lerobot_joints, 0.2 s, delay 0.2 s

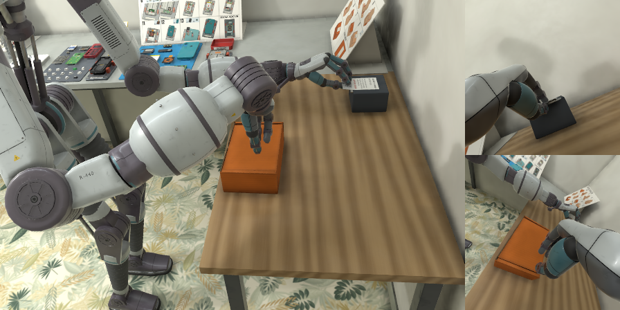R joints 39 35 -30 102 72 -84 -47, 603 -148 913, 0 -3 -100, 12 99 -3, 25, tips 21 35 153, 30 80 155, 6 80 155. L joints 26 1 14 72 -68 22 71, 847 276 834, 84 -15 -52, -53 -2 -85, 0, tips 22 -46 153, 30 -65 155, 6 -68 155. Torso joints 552. Base. Camera 718 -963 1531, -18 76 -62, 98 13 -11
{"right_j1.pos": 39.4, "right_j2.pos": 35.0, "right_j3.pos": -30.0, "right_j4.pos": 101.8, "right_j5.pos": 71.8, "right_j6.pos": -84.0, "right_j7.pos": -47.3, "right_grip.pos": 21, "right_thumb_x.pos": 21.3, "right_thumb_y.pos": 35.4, "right_thumb_z.pos": 153.5, "right_index_x.pos": 29.7, "right_index_y.pos": 80.2, "right_index_z.pos": 154.8, "right_middle_x.pos": 5.9, "right_middle_y.pos": 80.5, "right_middle_z.pos": 154.6, "left_j1.pos": 25.7, "left_j2.pos": 0.9, "left_j3.pos": 13.8, "left_j4.pos": 71.8, "left_j5.pos": -67.8, "left_j6.pos": 21.7, "left_j7.pos": 71.0, "left_grip.pos": 0, "left_thumb_x.pos": 21.7, "left_thumb_y.pos": -46.1, "left_thumb_z.pos": 152.7, "left_index_x.pos": 29.8, "left_index_y.pos": -65.2, "left_index_z.pos": 154.8, "left_middle_x.pos": 5.5, "left_middle_y.pos": -68.3, "left_middle_z.pos": 154.7, "t1.pos": 551.5, "forward.pos": 0.0, "left.pos": 0.0, "turn_left.pos": 0.0}

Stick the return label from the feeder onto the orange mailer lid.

{"right_j1.pos": 39.5, "right_j2.pos": 35.0, "right_j3.pos": -30.0, "right_j4.pos": 101.9, "right_j5.pos": 71.8, "right_j6.pos": -84.0, "right_j7.pos": -47.2, "right_grip.pos": 21, "right_thumb_x.pos": 21.8, "right_thumb_y.pos": 35.1, "right_thumb_z.pos": 153.5, "right_index_x.pos": 29.7, "right_index_y.pos": 80.4, "right_index_z.pos": 154.8, "right_middle_x.pos": 5.7, "right_middle_y.pos": 80.6, "right_middle_z.pos": 154.1, "left_j1.pos": 25.6, "left_j2.pos": 2.7, "left_j3.pos": 11.1, "left_j4.pos": 73.7, "left_j5.pos": -68.9, "left_j6.pos": 18.9, "left_j7.pos": 74.9, "left_grip.pos": 0, "left_thumb_x.pos": 22.8, "left_thumb_y.pos": -59.9, "left_thumb_z.pos": 148.4, "left_index_x.pos": 29.0, "left_index_y.pos": -53.2, "left_index_z.pos": 150.5, "left_middle_x.pos": 6.5, "left_middle_y.pos": -62.2, "left_middle_z.pos": 151.6, "t1.pos": 551.2, "forward.pos": -0.1, "left.pos": 0.0, "turn_left.pos": 0.0}
